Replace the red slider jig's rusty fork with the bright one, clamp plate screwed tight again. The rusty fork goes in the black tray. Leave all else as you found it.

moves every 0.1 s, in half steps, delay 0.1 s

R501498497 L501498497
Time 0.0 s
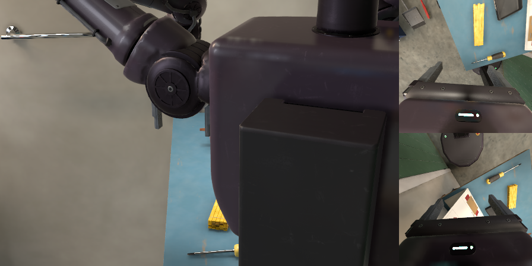C524 R568609470500600500408500540110e612492423 L490615516500600500592500460110e440519467

R501494497 L501494497
R501482497e499484503 L501480497e502482503
R502466496e499466503 L501464497e502464503
R502454496e500458500 L502452496e501456502
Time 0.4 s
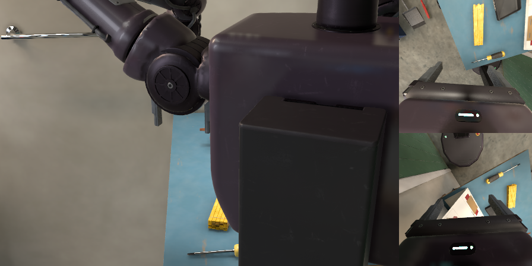C524 R567606470500600500408500540110e612491422 L490612516500600499592500460110e440518467

R501450495e501458497 L501448495e502458499
R501452497e500460500 L500452496e503458501
R501460497e498462504 L501460497e502460503
R501464497e497464507 L501464497e503462505
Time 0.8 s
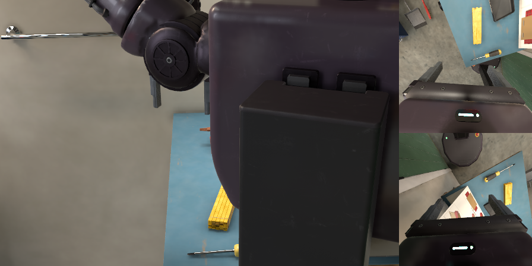C524 R568595470500600500408500540110e612481421 L490601516500600500592500460110e440508466

R501466497e497462507 L501464497e501462506
R501472497e495464512 L501472497e501464509
L502486496
R502498496
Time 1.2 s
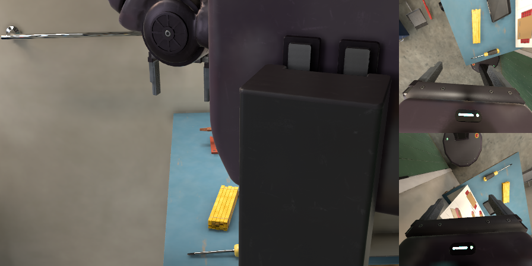C524 R567589470500600500408500540110e612473423 L490595516500600499592500460110e440499467

hold
hold
hold
hold
L500502493499500498500
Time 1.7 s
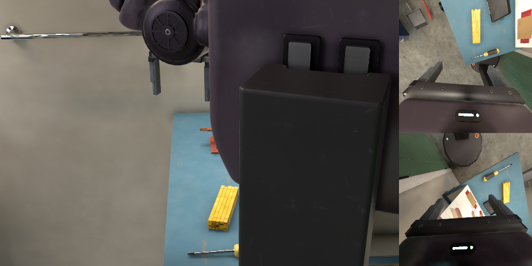C524 R568589470500600499408500540110e612473423 L490595516500600499592500460110e440499467

L502512487497504495500
L507526480494508490500
L513540471490510483500e475542505
L523550461486514476500e468560505
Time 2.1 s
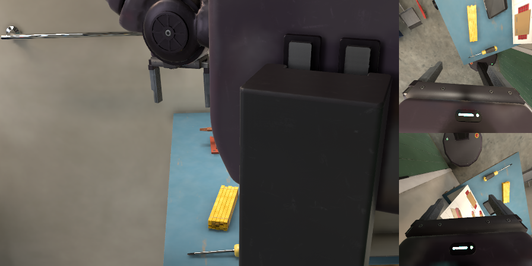C524 R568589470500600500408500540110e612473423 L491599513506600495590493456110e438502467

L535560449485520471500e468572505
L549566438483524468500e470582508
L566564428483528464500e474592511
L580560420485530460500e480602510
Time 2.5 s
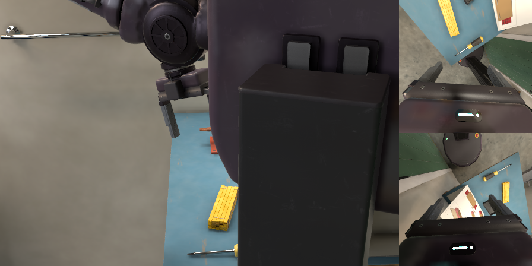C524 R567589470500600500408500540110e612473423 L500614502527594480577467445110e431517468

L591552414487532459500e489600513
L596540411489534458500
L594530412490532459500
L587518416492530463500e514584515
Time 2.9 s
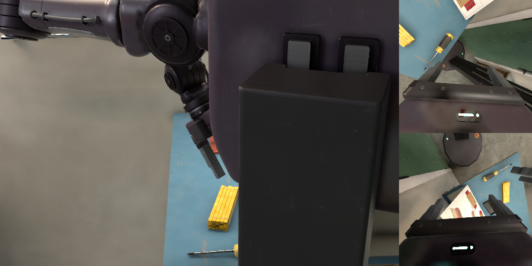C524 R568589470500600500408500540110e612472423 L520625483547579461546440434110e429539471

L577508422494526466500e516562516
L563502434497522472500e517550513
L547500449497516479500e515540510
L527498470497510488500
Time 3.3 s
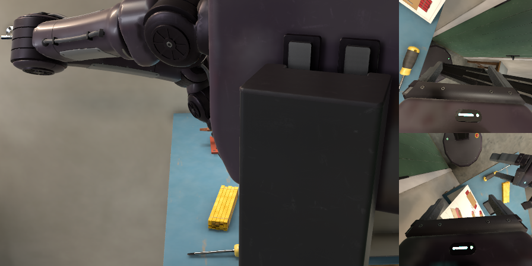C524 R568589470500600500408500540110e612473423 L536627467556564448517430431110e432555474

L511498487500504496500
hold
hold
L501498497
hold
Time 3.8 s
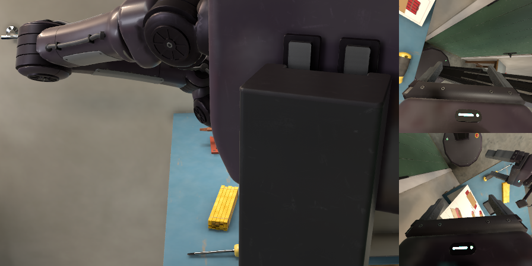C524 R567589470500600500408500540110e612473423 L538627465557562446512428431110e433558475

hold
hold
L501498495
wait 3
B500503499
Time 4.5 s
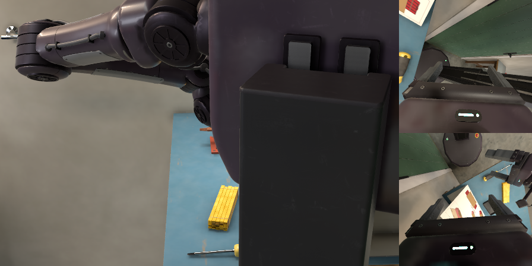C524 R568589470500600500408500540110e612473423 L538626464557562446512429431110e433558475

B499509498
B498518495
B497527493
B497534491
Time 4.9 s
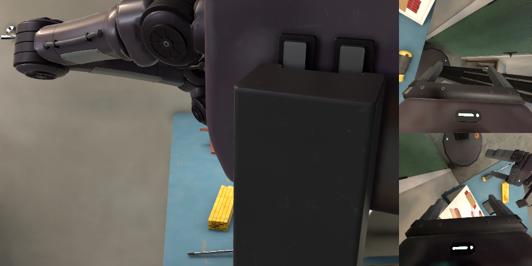C524 R566589471500600500409500541110e608473424 L536626465556562446512429431110e430558477

B497540490
B496545488
B495549487
B495552487
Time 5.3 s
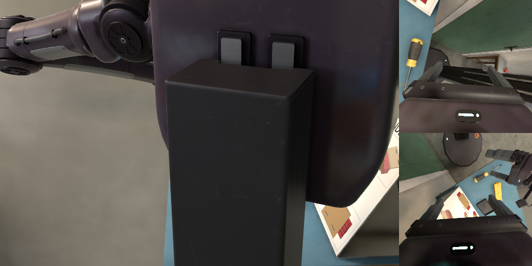C524 R550589476500600500410500544110e592473427 L520626471555562444510429431110e416558486

B496553487
B496552486
B496550487
B496547488
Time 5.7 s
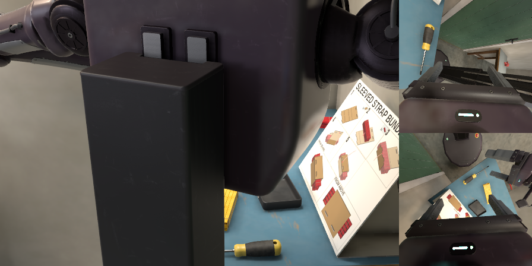C524 R531589483500600500412500547110e571473433 L501626480552562441507429430110e398558499

B496543489
B497537490
B497530492
B498522494
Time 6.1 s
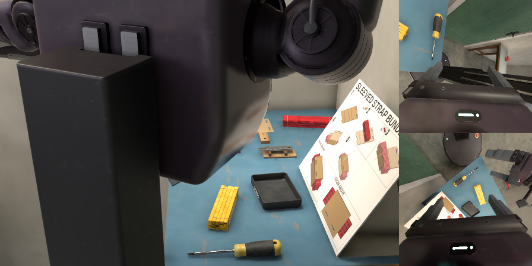C524 R515589490500600499414500550110e554473438 L486627488550562440504428430110e383558510

B499514496
B499506498
hold
hold
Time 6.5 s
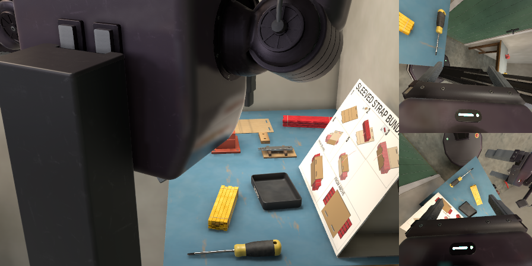C524 R510589492500600499414500552110e548472439 L480627491549562439503428430110e378558514

hold
hold
hold
hold
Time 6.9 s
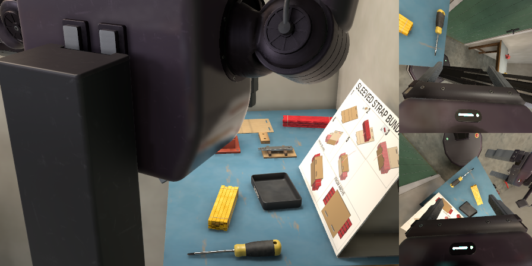C524 R511589492500600500414500552110e548473440 L481626490549562439503429430110e378558514

hold
hold
R506510494500520500460e521516520
R509522495500544500460e534526533
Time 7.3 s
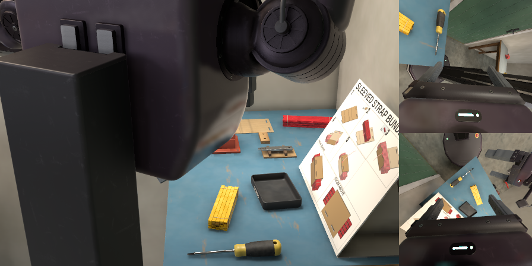C524 R510589492500600499414500552110e548473440 L480626490549562439503428430110e378558514

R511534496500564500460
R511540496502578499500
R511544496502584499460 L499500498
R513544495500584500472
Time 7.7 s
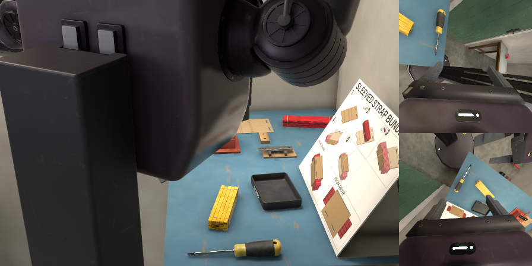C524 R513596492500600499447501585090e555479447 L481626490549562439503429430110e378558514

R515544494500586500500
R515544494502586499500e518534531
R515544494502586499500e517534529
R515544494502586499500e520538530
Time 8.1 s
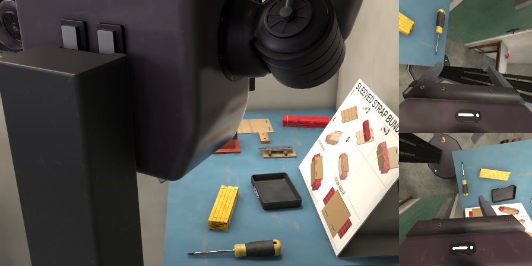C524 R515606491500600499510501599062e560486455 L480627490549562439503429430110e378558514

R513544495502586499500e522540529
R513544495502588499500e524544528
R516544495502588499500e523544523
R516544495501586502500e521544520
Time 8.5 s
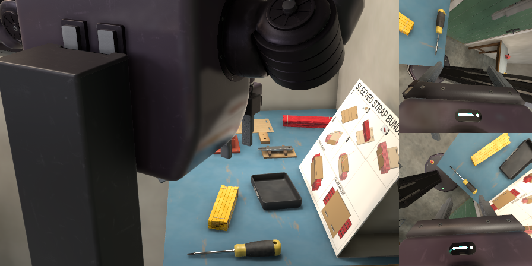C524 R518617490501600499570500571062e565496461 L480627490549562439503429430110e378558514

R513544495501586502500
R513544495502586499500
R513544495502586499500
R513544495500586500500
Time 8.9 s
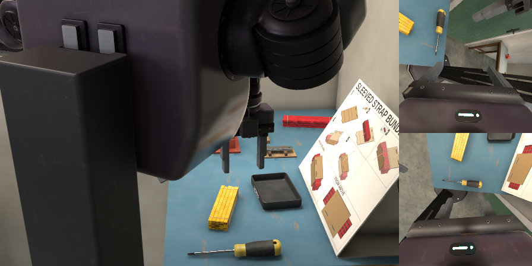C524 R521627490500600500599500512062e570506465 L481627490549562439503429430110e378558514

R513544495500586500500e518548510
R516544495502586499500
R515544494502586499500
R513544495500586500500
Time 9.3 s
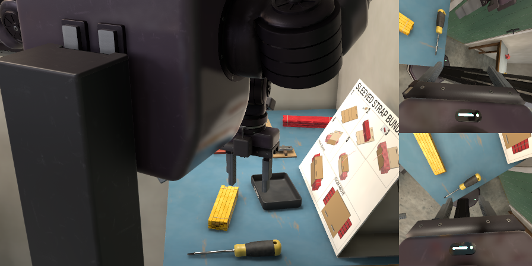C524 R524637489500600499585499448062e575518467 L480627490549562439503429430110e378558514

R513544495500586500500e521552499
R513544495502586499500e517550497
R511544496502580499500e523560491
R511544496501568502500e528570484
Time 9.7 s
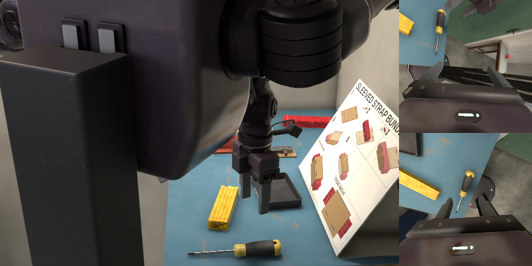C524 R527647489500600499534499406062e579530467 L481627490549562439503429430110e378558514

R509544495500540500500e515556491
R502538496500514500500e500538500
R499518498e495514503
hold
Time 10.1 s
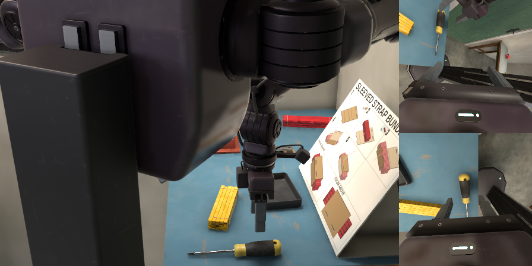C524 R529657488500600499501499400062e583542465 L481627490549562439503429430110e378558514

hold
R501500497
R501504497
R501524497
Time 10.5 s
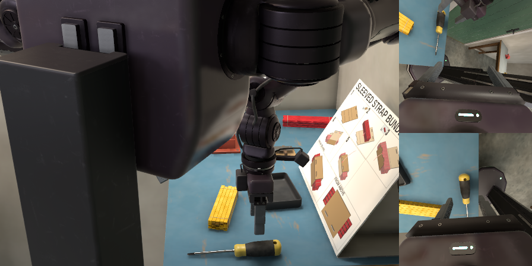C524 R529658488500600499502499400062e582542465 L480627490549562439503428430110e378557514

R499546498502500499500
R499560498e495554499
R499566498e497568490
R501556497e496560489
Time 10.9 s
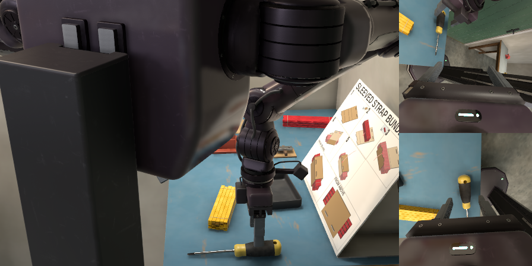C524 R528667489500600500502500400062e581550466 L480627490549562439503429430110e378558514

R501540497e499544487
R501520497e501526490
hold
hold
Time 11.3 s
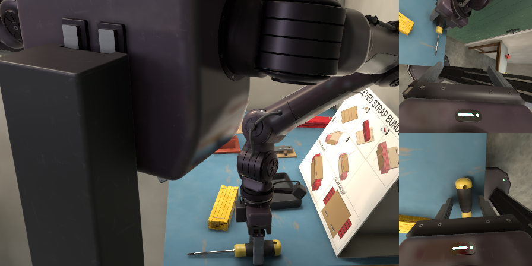C524 R529677489500600500501500400062e581560463 L481627490549562439503429430110e378558514

R501498497500500500460
R501500497500500500460
R501500497501500502460
R501498497501500502460
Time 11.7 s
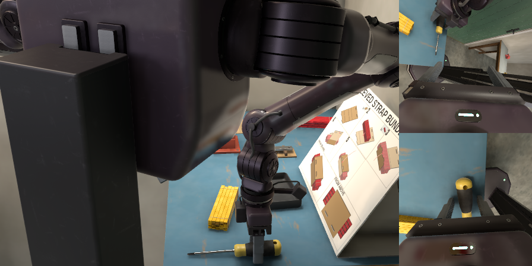C524 R528677489500600500501500400048e581560463 L480627490549562439503429430110e378558514

R501498497500500500460
hold
hold
hold
hold
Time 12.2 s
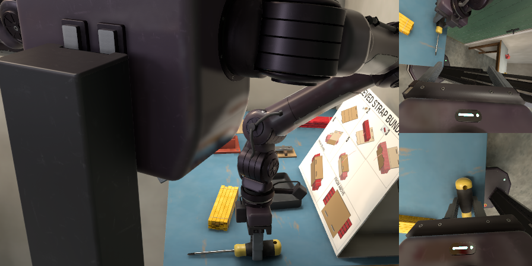C524 R528677489500600500501500400033e581560463 L480627490549562439503429430110e378558514

hold
hold
hold
R501498495
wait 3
R501476497 L507498512509512492460
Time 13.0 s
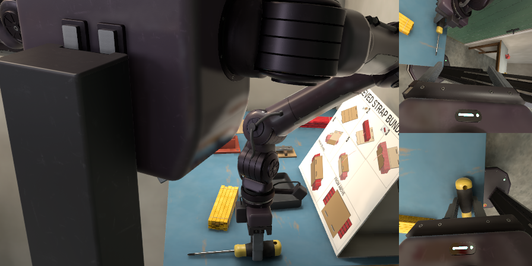C524 R529676488500600500501500400033e581560463 L480627490549562439503429430110e378558514

R501450497 L516498530519526482460
R502426499 L523500551528540472460
R501412502502498499500e518442499 L531502563535552465500
R506410510508486498500 L536500572541558459460e566534545
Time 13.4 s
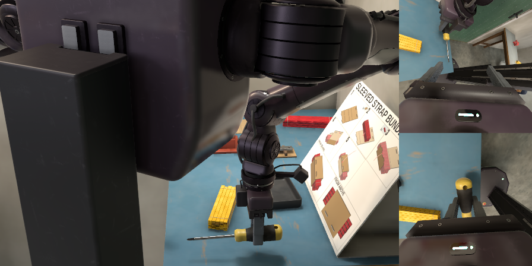C524 R529664488500600501502501400033e584554462 L484627499546564438474443422100e383563517

R512416521514470496500 L536500576542560457469e568504555
R518434531520458495500 L537500574542564457500e573478564
R521452536525450495500 L539496570541564455500e575464563
R524462540527446491500 L551486558538566454500e579454558
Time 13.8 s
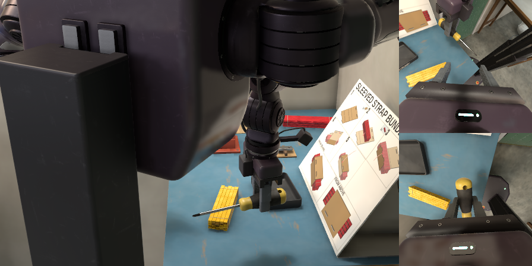C524 R532648494502599513527513405033e588541460 L493627516538568438426483435070e397565528

R523464542529446490500 L562476542537566457500e585448552
R522462541529448485500 L570468528534566456500e589448545
R522462541529448483500 L574464519532568456500e593446535
R522462541528450481500e524488462 L576464515530570457500e602444527
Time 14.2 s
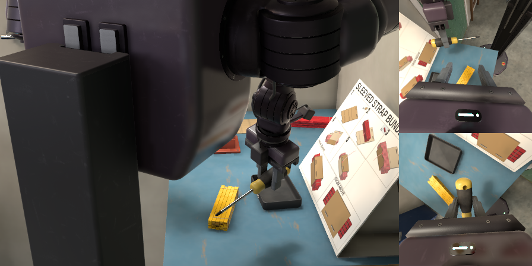C524 R537640504501594535565526428033e592532454 L507622526531572438405525482062e415554539

R522462541529450478500e526498457 L577464517530570457500e609448519
R524462540529452474500e527506456 L577462517527570456500e607450508
R524462540528454472500e526514454 L576462515525570455500e609436496
R521460539528454469500e527518451 L575464516523572456500e616432484
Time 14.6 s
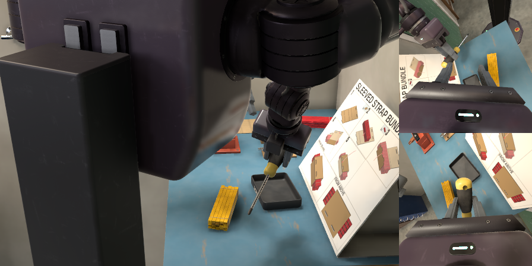C524 R542631514501584554590523463033e597531445 L524614530523576439425554539062e437542544

R519460540529456466500e522520452 L573464517521572457500e621440472
R518462538529460466500e521532450 L569466515519568461500
R518464534526464469500e518528457 L559470514516560465500
R513472525520472474500 L546476510513546471500
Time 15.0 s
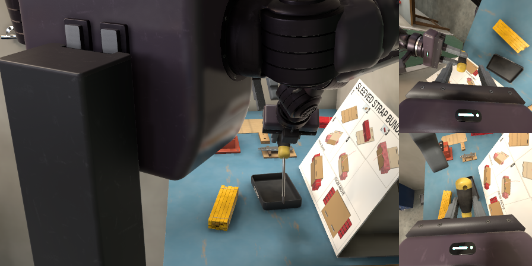C524 R547623523500570571600502497033e602536434 L541606534514579440475561575062e462528537

R506480518515480482500e505506485 L526484505509530480500
R499488510508490490500e505510492 L508492502504514491500
hold
hold
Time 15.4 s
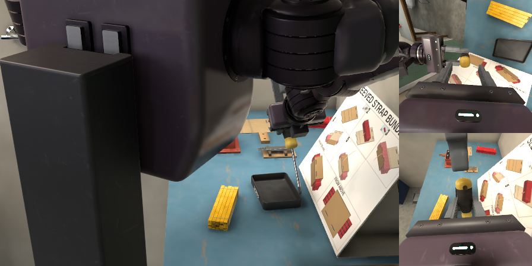C524 R549620526499564577599491509033e604538430 L547603535512580442498559581062e473524531

hold
L496498498
hold
R496498498
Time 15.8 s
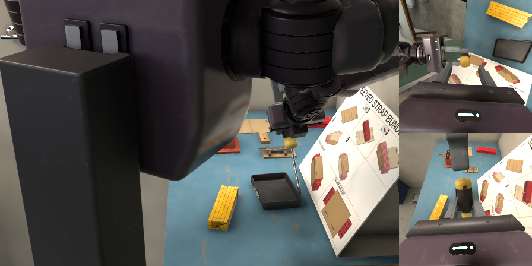C524 R549620526499564577599491509033e604538429 L547603536513580442498559581062e473524531

R495498499
hold
hold
hold
B501501500
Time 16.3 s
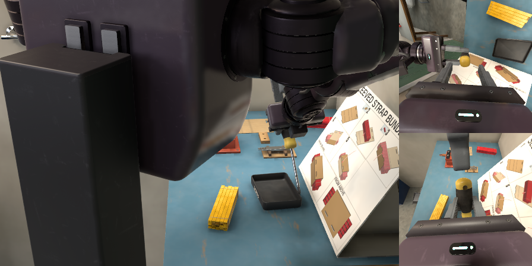C524 R549620526499564577599491509033e604538430 L547603536513580442498559581062e473524531

B505505500
B510510499
B516515499
B521520499
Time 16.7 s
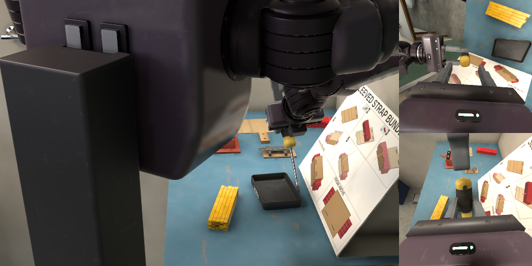C524 R548620528499564577599491509033e603538433 L546603537512581442498559581062e472524534

B526525498
B530529498
B534533498
B537536497
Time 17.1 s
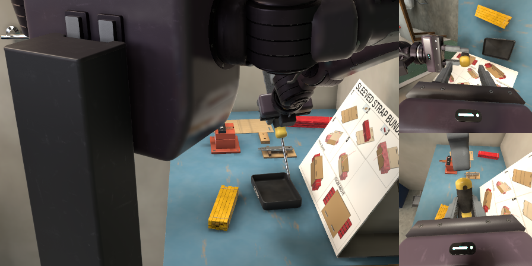C524 R545620544499564577599491508033e600538447 L543604553512580442498559581062e470524549

B540538496
B542540497
B544542497
B545543497
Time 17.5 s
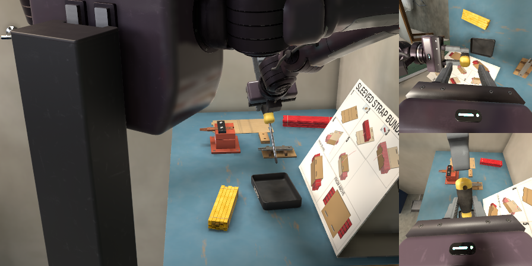C524 R541620567500564577599491507033e594538470 L539603576512580442499559581062e465524573

B545543497
B544542497
B543541497
B541540497
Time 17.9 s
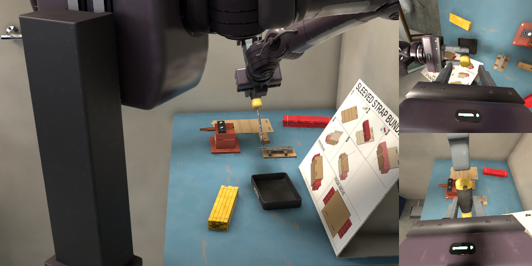C524 R536620594501564577599491506033e589538495 L535604603511580441500559581062e461524601

B539538497
B536535497
B533531498
B529527498
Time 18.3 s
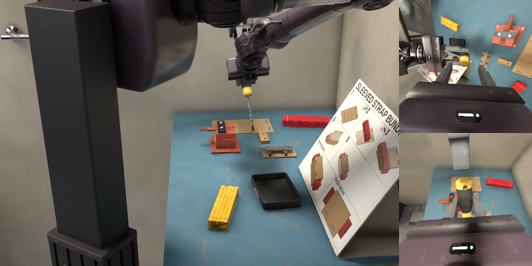C524 R532620617502564577599491505033e584538518 L531603627511580441500559581062e457524625

B524523498
B519519498
B514514499
B509509500
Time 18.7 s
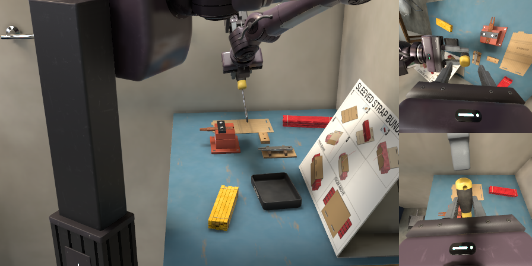C524 R530620632502564577599491505033e581538533 L529604642510580441501559581062e454524640

hold
hold
hold
hold
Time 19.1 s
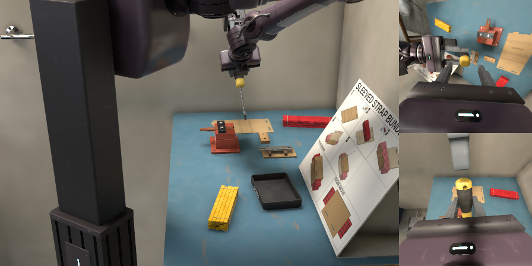C524 R529620635502564577599491505033e581538536 L528603645510580441501559581062e454524643

hold
hold
hold
hold
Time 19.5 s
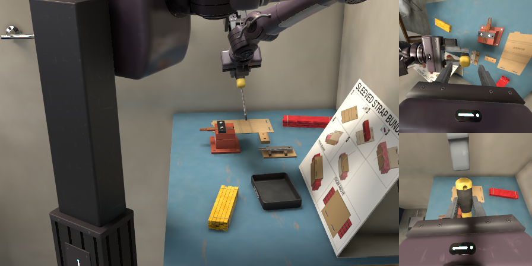C524 R530620635502564577599491505033e581538536 L528604644510580441501559581062e454524643

hold
hold
L498512485
L499526475
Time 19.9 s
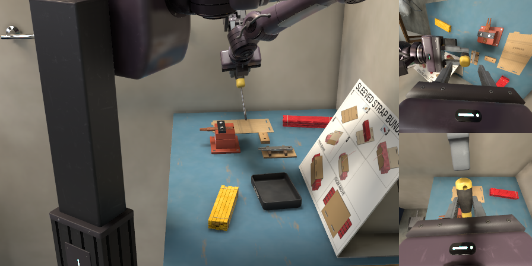C524 R530620635502564577599491505033e581538536 L528603644510580441501559581062e454524643

L497534472500502500500
L500534472
L500536469
L500536469
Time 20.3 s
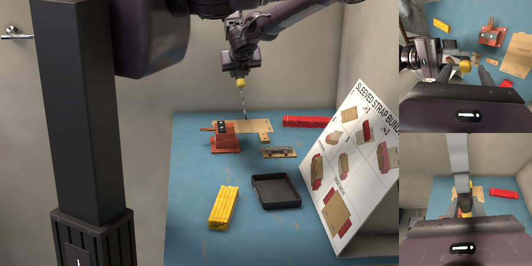C524 R530620635502564577599491505033e581538536 L529610639510580441502559581062e454528644

L501530474
L499524479
L497512488
L495502496
